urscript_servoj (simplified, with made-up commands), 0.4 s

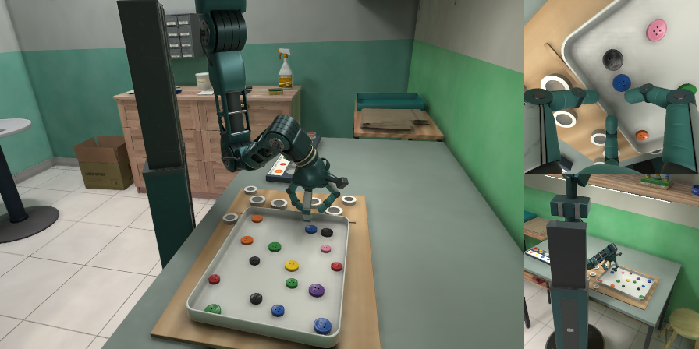R joints 70 0 125 40 -107 126, 244 -251 50, 0 0 -100, -100 -4 0, 41, tips 0 -29 137, 25 15 137, -25 15 137. Torso joints 749. Base. Camera -19 -975 509, 17 90 -41, 98 -21 -4
servoj([1.2221, 0.0079, 2.1888, 0.7000, -1.8658, 2.2015])
rq_move(184)
set_thumb([0.000, -0.029, 0.137])
set_index([0.025, 0.015, 0.137])
set_middle([-0.025, 0.015, 0.137])
set_torso([0.749])
set_base([0.000, 0.000, 0.0000])

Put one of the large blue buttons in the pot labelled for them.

servoj([1.2601, 0.0530, 2.1243, 0.7088, -1.8711, 2.1620])
rq_move(197)
set_thumb([0.000, -0.030, 0.138])
set_index([0.017, 0.010, 0.134])
set_middle([-0.017, 0.010, 0.134])
set_base([0.000, 0.000, 0.0004])
